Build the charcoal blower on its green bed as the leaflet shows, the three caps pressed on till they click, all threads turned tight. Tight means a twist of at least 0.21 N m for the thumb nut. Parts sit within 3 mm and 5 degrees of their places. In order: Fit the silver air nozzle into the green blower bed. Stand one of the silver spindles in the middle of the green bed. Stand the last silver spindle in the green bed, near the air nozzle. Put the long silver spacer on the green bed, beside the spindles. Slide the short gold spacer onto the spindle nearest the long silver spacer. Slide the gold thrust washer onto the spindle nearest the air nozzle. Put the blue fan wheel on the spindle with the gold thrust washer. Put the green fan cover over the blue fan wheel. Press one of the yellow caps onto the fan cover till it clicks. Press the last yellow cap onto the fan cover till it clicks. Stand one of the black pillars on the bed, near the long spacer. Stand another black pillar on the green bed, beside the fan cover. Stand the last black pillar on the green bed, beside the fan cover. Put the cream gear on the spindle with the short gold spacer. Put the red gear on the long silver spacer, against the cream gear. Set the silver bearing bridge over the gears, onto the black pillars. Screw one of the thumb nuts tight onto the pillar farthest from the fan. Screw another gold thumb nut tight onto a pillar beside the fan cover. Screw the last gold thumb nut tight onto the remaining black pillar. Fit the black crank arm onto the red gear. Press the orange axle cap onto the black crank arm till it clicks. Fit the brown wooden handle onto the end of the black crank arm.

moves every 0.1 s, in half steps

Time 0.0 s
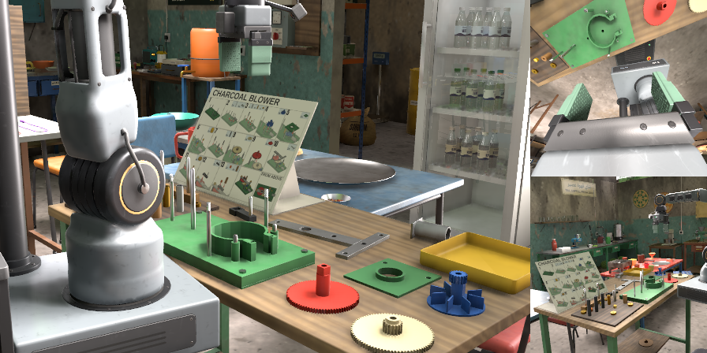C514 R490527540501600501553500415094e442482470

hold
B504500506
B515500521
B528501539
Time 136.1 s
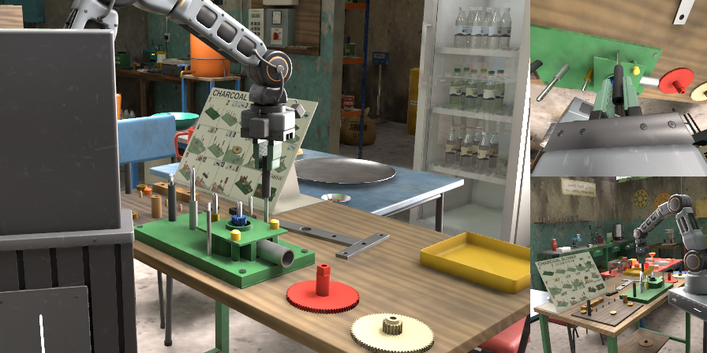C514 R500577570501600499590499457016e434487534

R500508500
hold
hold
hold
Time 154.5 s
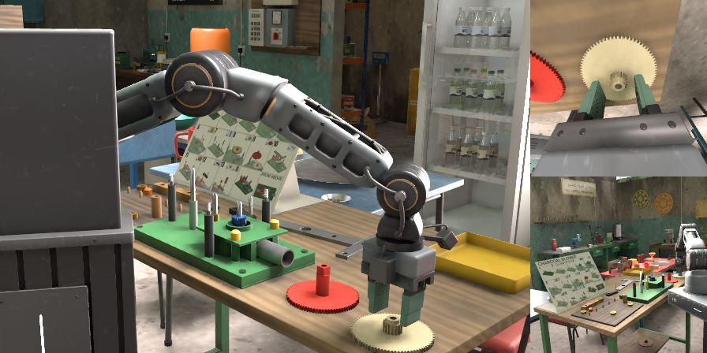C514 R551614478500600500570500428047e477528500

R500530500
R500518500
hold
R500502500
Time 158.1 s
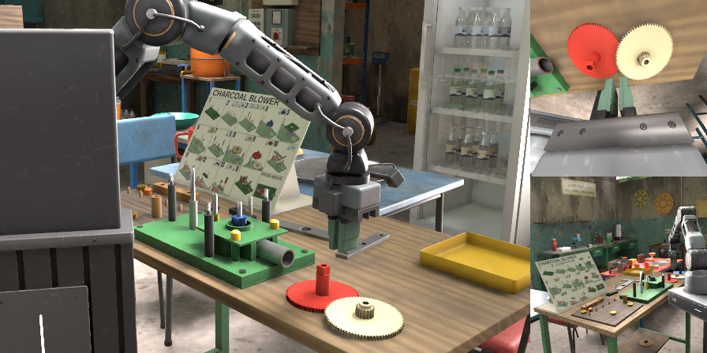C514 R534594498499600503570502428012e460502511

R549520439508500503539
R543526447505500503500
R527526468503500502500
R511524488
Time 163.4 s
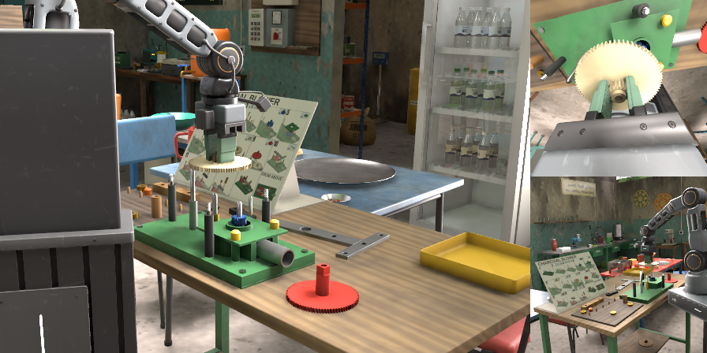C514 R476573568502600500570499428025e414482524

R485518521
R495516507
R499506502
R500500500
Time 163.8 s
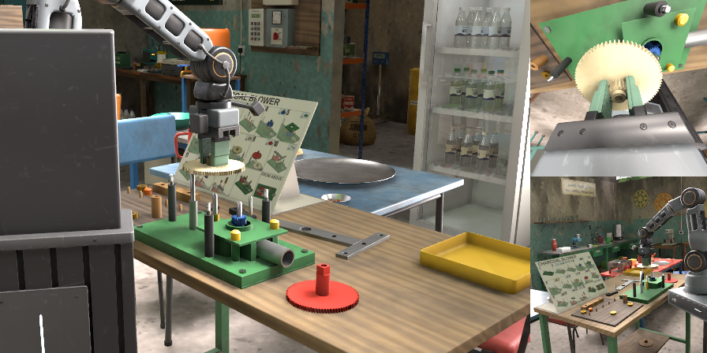C514 R473575571501600501570500428025e415482525

hold
hold
R502504501
R504512501
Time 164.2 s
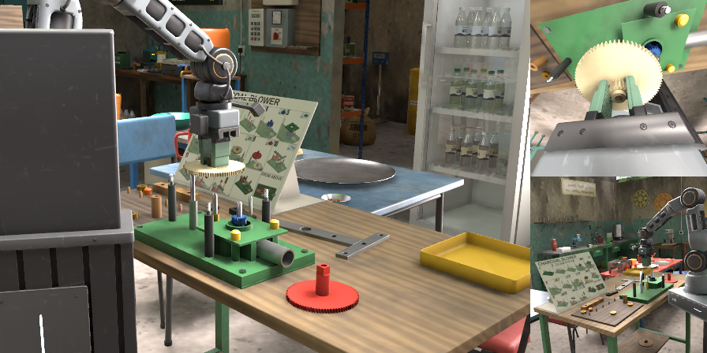C514 R474576571501600501570500428025e415482525

R503526499
R500538500
R500544500
R500544500
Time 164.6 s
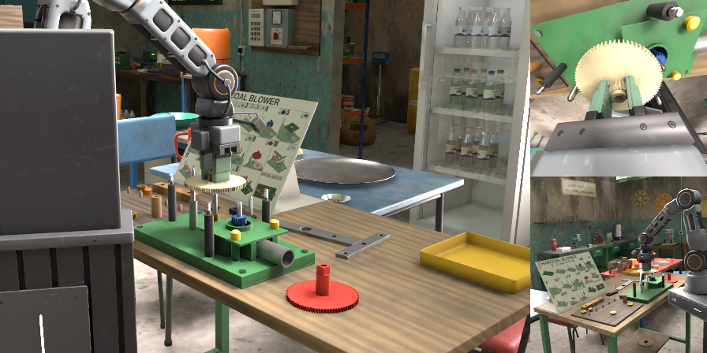C514 R474585571501600501570500428025e419483529

R500532500
R500520500
R500518500
R500524500
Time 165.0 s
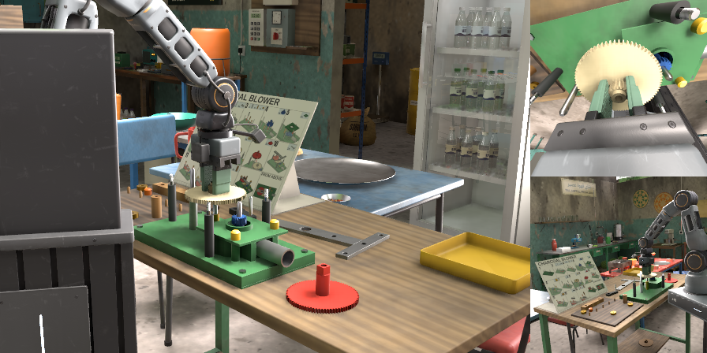C514 R474591571501600501570500428025e423484531

R500536500
R500542500
R500534500
R500520500
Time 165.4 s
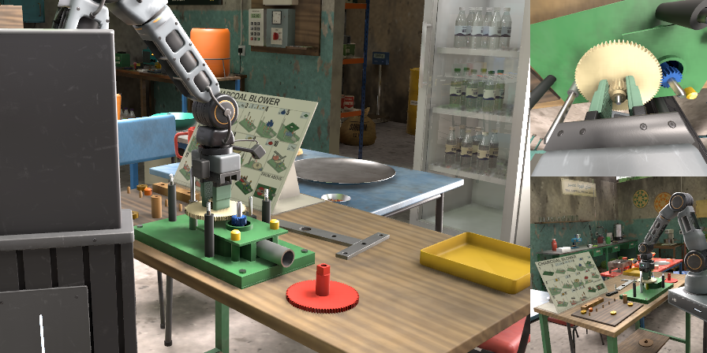C514 R474598571501600501570500428025e428486535

R500508500
hold
R500500500
hold
R500500500497500501510
R500500500497500501508
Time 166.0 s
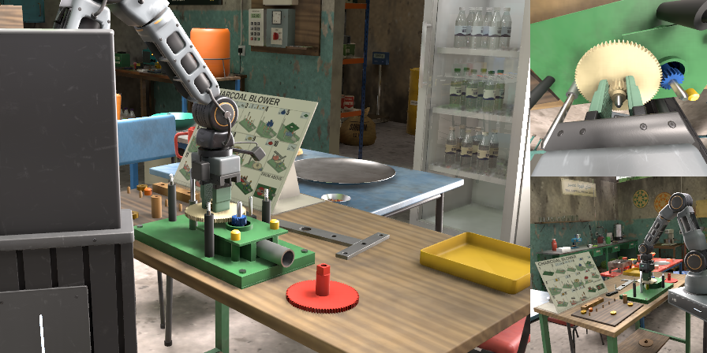C514 R474599571501600500570499428025e428486536

R500500500500500500500
R500500500
hold
hold
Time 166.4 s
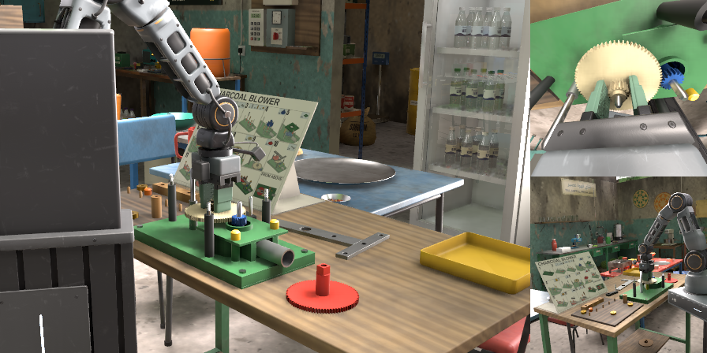C514 R474599571501600500570499428033e428486536

hold
hold
R500484500
R500462500500500500511
R503440495
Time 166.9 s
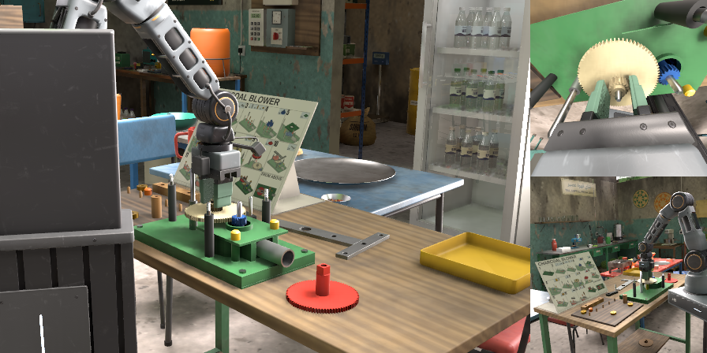C514 R474595571501600500570499428033e426485534

R513428485
R533440462
R552464439
R564488428
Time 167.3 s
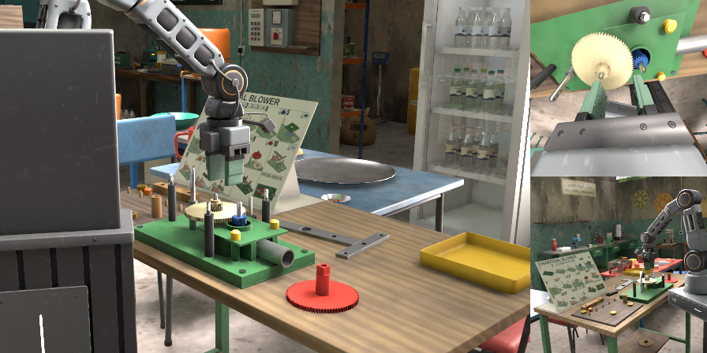C514 R481583563501600500570499428044e421483527

R566502424
R568512423500500500500
R568516423
R566518424
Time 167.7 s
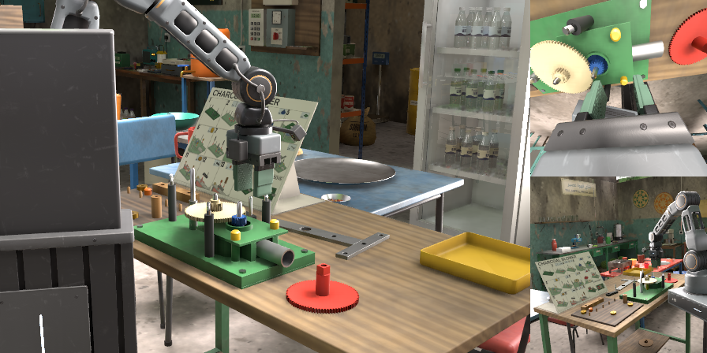C514 R496584546501600501570500428044e429485526

R566520424
R566520424
R568518423499500502500
R568520423
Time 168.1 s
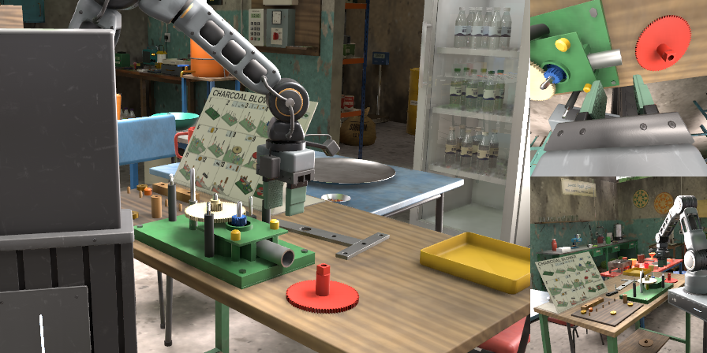C514 R511588529500600500570500428044e441489523

R566524424
R562528431
R555532438
R534534461
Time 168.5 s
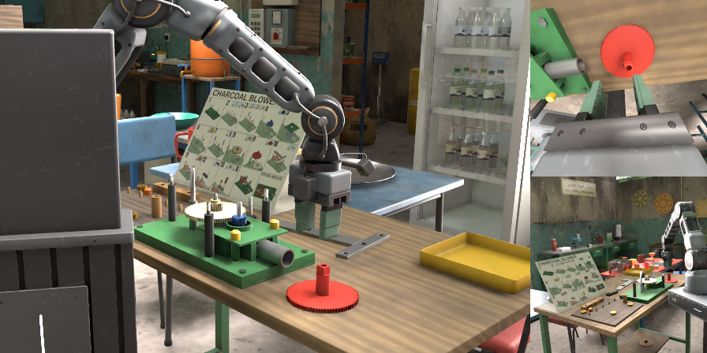C514 R524594514499600500570501428044e454496518

R513532485
R504520498
hold
R500502500
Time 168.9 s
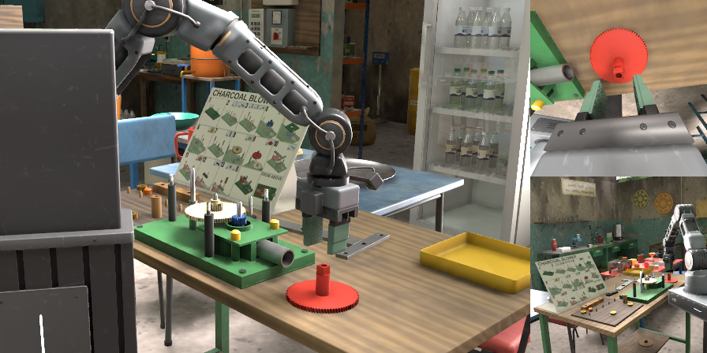C514 R526598512500600500570500428044e457499517

hold
hold
R500514500
R500530500
R500544500
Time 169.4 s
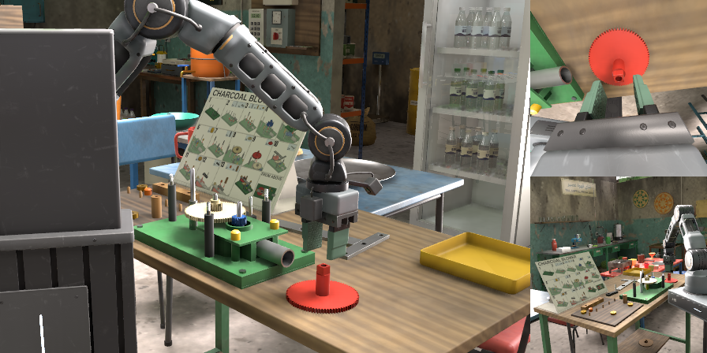C514 R526601512500600500570500428044e458500517

R500552500
R500552500
R500544500
R500530500
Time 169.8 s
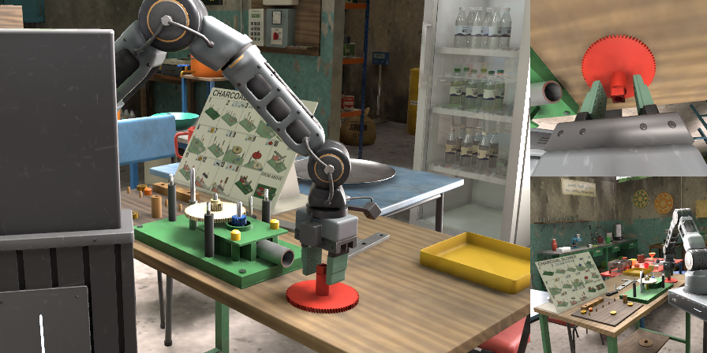C514 R526612512500600500570500428044e464505516

R500518500
hold
hold
R500500500501500498460
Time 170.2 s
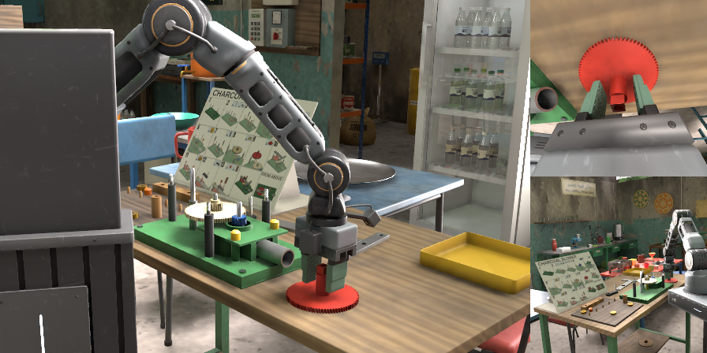C514 R526615512500600500570500428044e465506516

R500500500501500498460
R500500500500500500460
hold
R500500500500500500462
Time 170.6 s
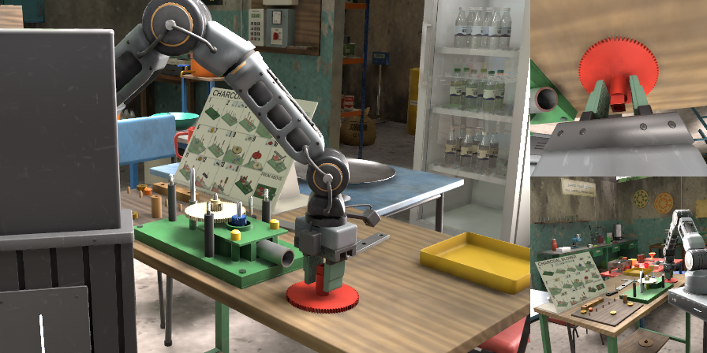C514 R526615512500600500570500428029e465506516

hold
hold
hold
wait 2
R500480500
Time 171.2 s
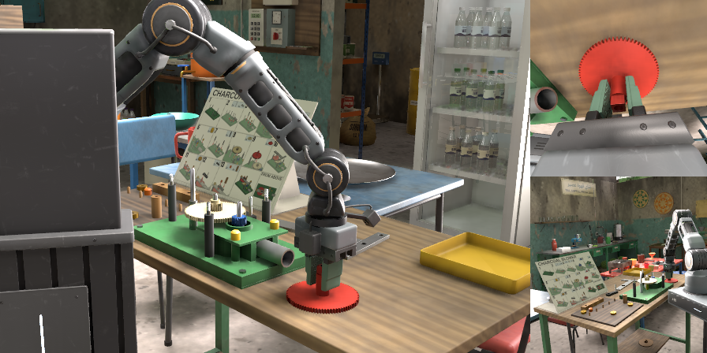C514 R526614512500600500570500428024e465506516

R499458502
R490434510500498500500
R481416521
R466416535
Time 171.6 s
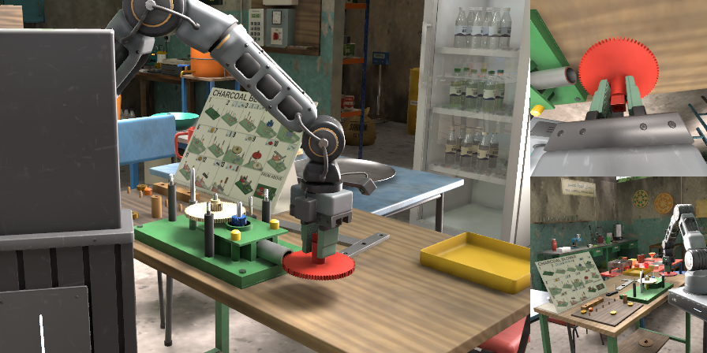C514 R523599515501600500570499429024e457498517

R456426547
R448442559
R440454566
R438464569500498500500
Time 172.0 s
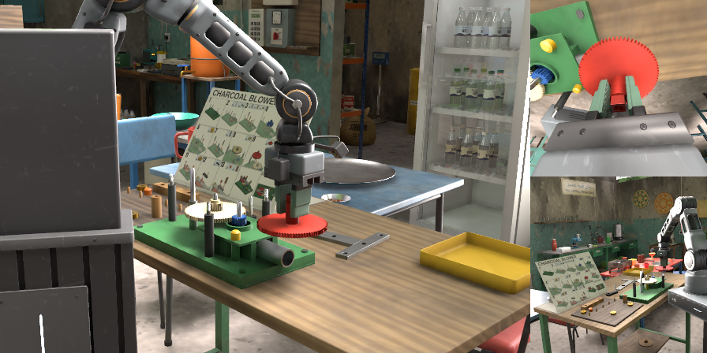C514 R511586529501600500571499429024e442489522

R436470572
R435472574501498503500
R433474573
R434474571502498501500
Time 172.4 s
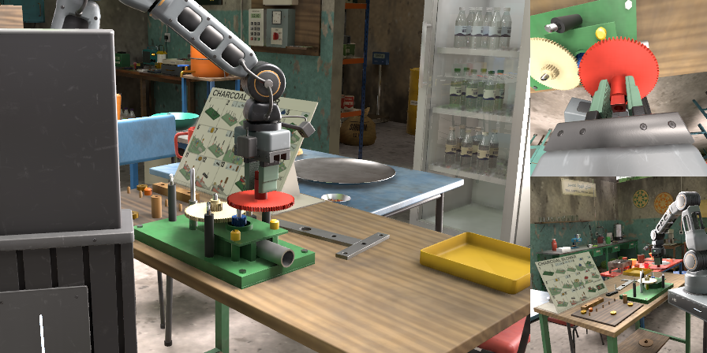C514 R496580545501600500572499430024e429485525

R434474571
R436474572
R435476574500498500500
R435474574
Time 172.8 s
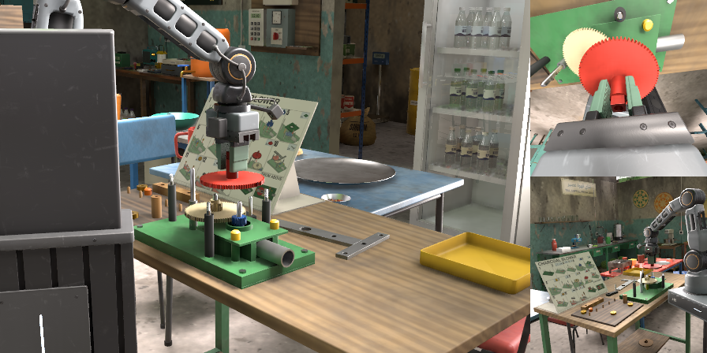C514 R482575561501600500573499431024e418482525

R435474574
R436476572502498501500
R436478572
R437484571
